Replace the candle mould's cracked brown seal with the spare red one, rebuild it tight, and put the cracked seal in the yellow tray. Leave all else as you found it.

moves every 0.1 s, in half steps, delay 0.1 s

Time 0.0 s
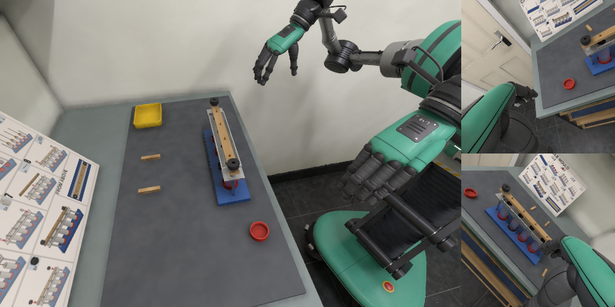C545 R534577413500600499411499455096t515488623i521606624m504606625r487607622l472604602e602586466 L561579316500600501589500546096t515512623i521394624m504394625r487393622l472396602e634551262

hold
R502492499 L500492500e498508501
R503478501e497490495 L503478501e496514508
R503460501e496476491 L504460502e496510515
R503446501499500503500e497462492 L504446502499500503500e499498520
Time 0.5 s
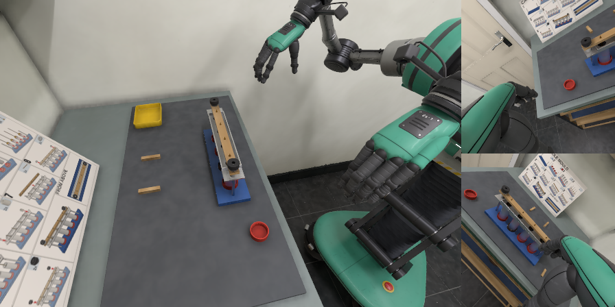C545 R535574413500600499411499455096t515488623i521606624m504606625r487607622l472604602e602585466 L561576316500600501589500546096t515512623i521394624m504394625r487393622l472396602e633552262

R503440501e498448497 L503438501e498492523
R503446501500500500500e499450498 L501446502e498490523
R500454500e501452497 L499454498e500486522
R497456499e502454499 L497458499e502484521
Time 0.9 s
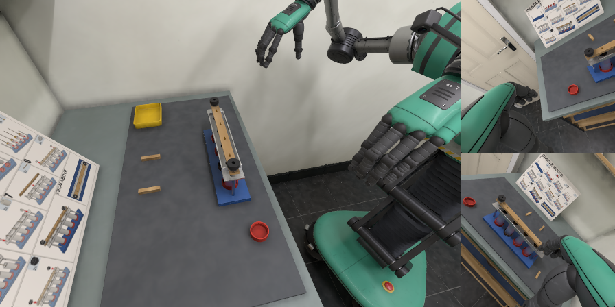C545 R535563413499600499411499455096t515488623i521606624m504606625r487607622l472604602e601575465 L562564317499600500589501546096t515512623i521394624m504394625r487393622l472396602e633551266

R497460499e502458496 L499462498e502486521
R499466498e504464495 L500470500501500497500e502492521
R499480498e503478493 L499480498e502504521
Re501494494 L499494498e499516517
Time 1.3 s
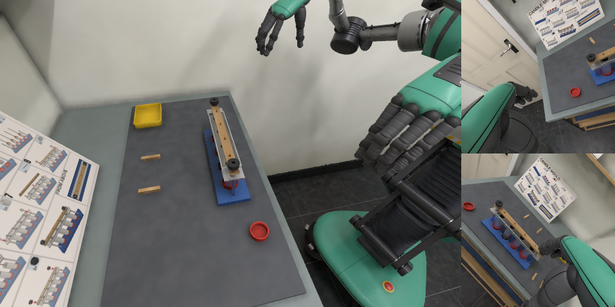C545 R535555413499600499411499455096t515488623i521606624m504606625r487607622l472604602e602567464 L562557316500600501589499546096t515512623i521394624m504394625r487393622l472396602e633548270

Le498516508
hold
R500498500500500500500
hold
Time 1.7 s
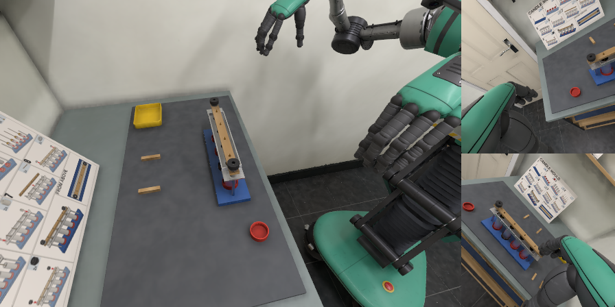C545 R534556413499600499411499455096t515488623i521606624m504606625r487607622l472604602e602566464 L561558316501600501589499546096t515512623i521394624m504394625r487393622l472396602e633550272

hold
R501498497
R497500492499502498500
R496502486498502497500e490498492
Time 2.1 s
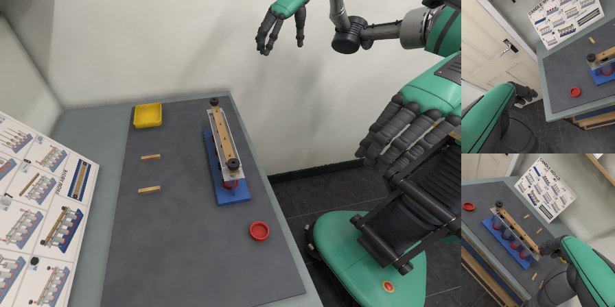C545 R535556413499600499411499455096t515488623i521606624m504606625r487607622l472604602e602566464 L561557316500600500589499546096t515512623i521394624m504394625r487393622l472396602e633550272

R494504477497504495500e484500487
R493508468496506493500e482502483
R492510460494506492500e479498483
R491510451494508492500e475494481
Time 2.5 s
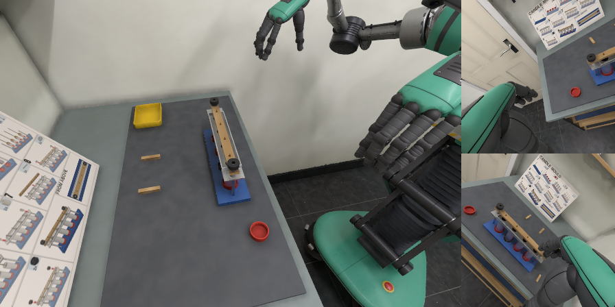C545 R533557408504600497409502458096t515488623i521606624m504606625r487607622l472604602e600566462 L561557316500600500589499546096t515512623i521394624m504394625r487393622l472396602e633550272

R491510443494510492500e473494477 L500500500
R490508439494512492500
R490508435494512492500
R490508432496514491500e466484470
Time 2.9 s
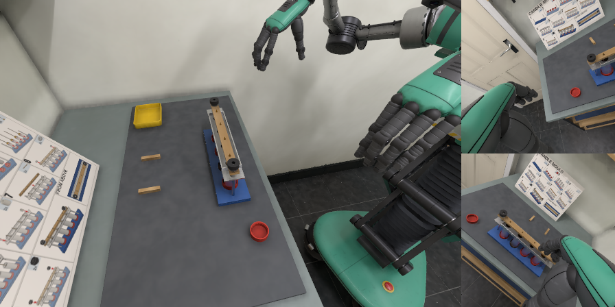C545 R532559396510599493407506464096t515488623i521606624m504606625r487607622l472604602e594564457 L561557316500600500589499546096t515512623i521394624m504394625r487393622l472396602e633550272

R492506431497514492500e467476472
R493504432501516494500e467470472
R492504433502518496500e467468469
R492504438503520498500e468464471
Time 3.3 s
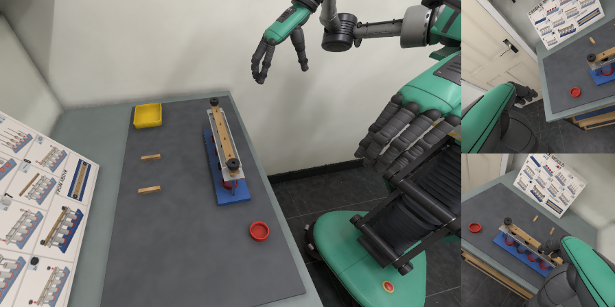C545 R530561382514599492404512474096t515488623i521606624m504606625r487607622l472604602e587560451 L561557316500600500589499546096t515512623i521394624m504394625r487393622l472396602e633550272

R492502445506522501500e473462475
R491502453507522503500e476460475
R489498462506522506500e480458477
R487498470507522507500e482458481
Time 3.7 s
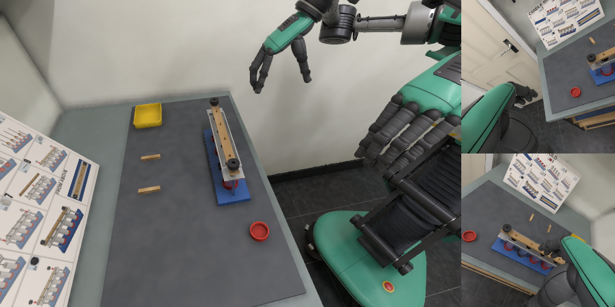C545 R528561372513599493401513489096t515488623i521606624m504606625r487607622l472604602e581553445 L561557316500600500589499546096t515512623i521394624m504394625r487393622l472396602e633550272

R486496478507522510500e485460481
R484496484507522510500e489460488
R486494490507520510500e492460488
R485494496506518508500e494466492
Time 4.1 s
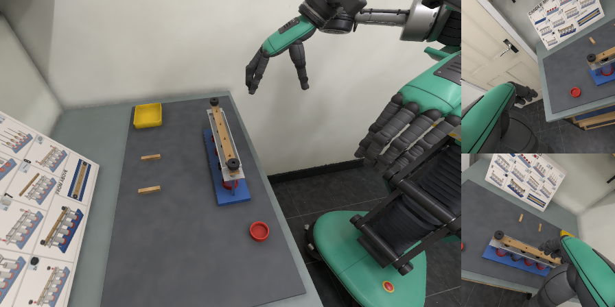C545 R524561368507600497400507505096t515488623i521606624m504606625r487607622l472604602e578545441 L561557316500600500589499546096t515512623i521394624m504394625r487393622l472396602e633550272

R487494499506516508500e496472491
R488496501503512508500e497476492
R491494501502510506500e500484500
R495498503502506503500e499490498
